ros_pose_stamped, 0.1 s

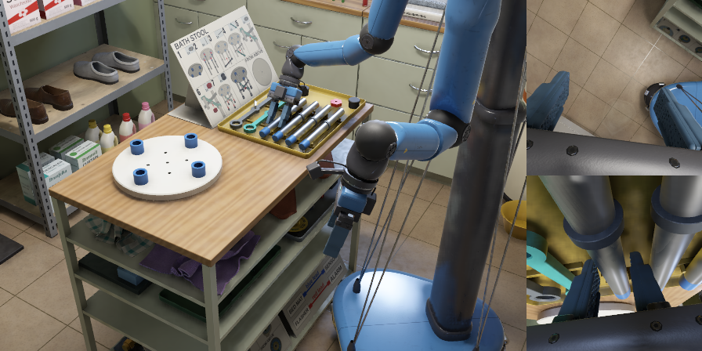R 414 -381 27, 35 46 -82, -80 60 -1, 35. L 379 450 231, 30 4 -95, -24 -96 -12, 94. Base. Camera 595 1431 1047, -6 -83 -56, -100 8 -1
right_pose: {position: {x: 0.4138, y: -0.3813, z: 0.0267}, orientation: {x: -0.425, y: 0.853, z: 0.132, w: 0.271}}
right_gripper: {position: 0.0351}
left_pose: {position: {x: 0.3792, y: 0.4496, z: 0.2306}, orientation: {x: -0.979, y: 0.131, z: -0.149, w: 0.041}}
left_gripper: {position: 0.0940}
base: {forward: 0.0000, left: 0.0000, turn_left: 0.000}

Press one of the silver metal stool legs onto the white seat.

right_pose: {position: {x: 0.4139, y: -0.3813, z: 0.0254}, orientation: {x: -0.425, y: 0.853, z: 0.132, w: 0.271}}
right_gripper: {position: 0.0001}
left_pose: {position: {x: 0.3791, y: 0.4498, z: 0.2306}, orientation: {x: -0.979, y: 0.131, z: -0.149, w: 0.041}}
base: {forward: 0.0000, left: -0.0001, turn_left: 0.000}
